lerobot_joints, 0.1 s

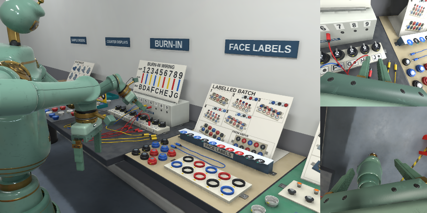R joints 60 98 -59 143 -122 98 -132, 284 -369 157, -1 0 -100, -54 -84 0, 110. L joints 47 22 -36 102 48 -98 63, 622 158 135, 69 -8 -72, -12 -99 0, 21. Torso joints 304. Base. Camera 227 -1131 528, 34 90 -28, 93 -36 -1
{"right_j1.pos": 59.8, "right_j2.pos": 98.4, "right_j3.pos": -58.6, "right_j4.pos": 142.6, "right_j5.pos": -121.9, "right_j6.pos": 98.3, "right_j7.pos": -131.8, "right_grip.pos": 100, "left_j1.pos": 47.0, "left_j2.pos": 22.4, "left_j3.pos": -36.2, "left_j4.pos": 102.3, "left_j5.pos": 48.2, "left_j6.pos": -98.1, "left_j7.pos": 62.7, "left_grip.pos": 19, "t1.pos": 304.4, "forward.pos": 0.0, "left.pos": 0.0, "turn_left.pos": 0.0}

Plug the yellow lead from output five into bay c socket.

{"right_j1.pos": 59.9, "right_j2.pos": 98.3, "right_j3.pos": -58.6, "right_j4.pos": 142.6, "right_j5.pos": -121.9, "right_j6.pos": 98.3, "right_j7.pos": -131.8, "right_grip.pos": 100, "left_j1.pos": 46.6, "left_j2.pos": 18.5, "left_j3.pos": -39.8, "left_j4.pos": 101.7, "left_j5.pos": 45.3, "left_j6.pos": -95.5, "left_j7.pos": 61.0, "left_grip.pos": 19, "t1.pos": 304.5, "forward.pos": 0.0, "left.pos": -0.1, "turn_left.pos": 0.0}
